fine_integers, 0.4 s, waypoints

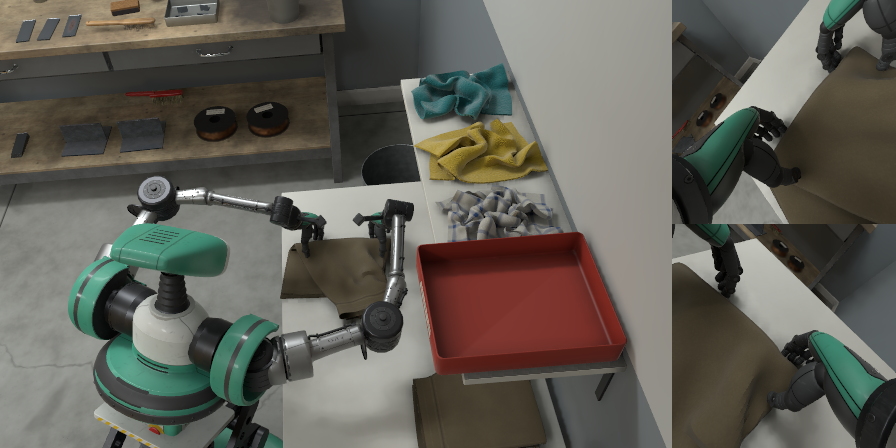R 663 -264 805, -18 -3 -98, 74 65 -16, 60, tips 15 9 124, 21 84 125, 4 85 125, -12 85 121, -27 87 109. L 581 -97 810, -14 -12 -98, -99 -6 14, 60, tips 15 -9 124, 21 -85 125, 4 -85 125, -13 -85 122, -27 -87 109. Base. Camera -433 -777 2241, 58 34 -74, 45 -89 -6
66301,-26443,80505,-12360,-27119,1504,6036,1482,909,12438,2103,8428,12491,417,8463,12518,-1225,8512,12136,-2732,8697,10903,58096,-9728,80996,21671,-20172,-282,6045,1488,-914,12443,2116,-8465,12546,395,-8454,12505,-1268,-8459,12170,-2716,-8697,10899,0,0,0

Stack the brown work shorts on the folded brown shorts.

66288,-26254,79375,-12402,-27197,1366,6045,1497,959,12433,2099,8443,12492,420,8481,12521,-1222,8531,12137,-2726,8694,10905,58113,-9883,79832,21756,-20271,-140,6048,1497,-894,12442,2114,-8483,12546,397,-8471,12508,-1272,-8425,12169,-2708,-8695,10901,3,0,0
